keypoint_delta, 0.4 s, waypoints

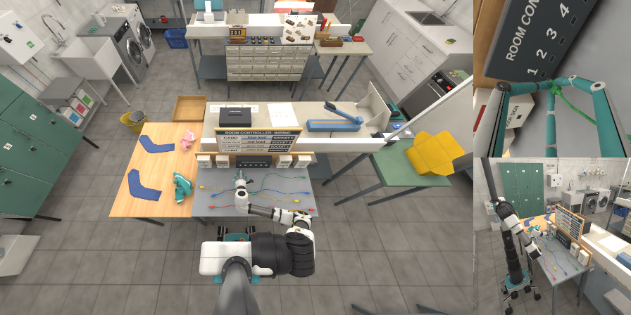R 27 1111 502, 0 54 84, -1 84 -54, 7, tips 0 -6 196, 11 4 198, -12 4 198. Base. Head 0 60. Camera 2019, 0 87 49, 100 0 0

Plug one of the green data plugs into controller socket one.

R497497516506493504506514489t500510496i467490484m534492485 B500501500
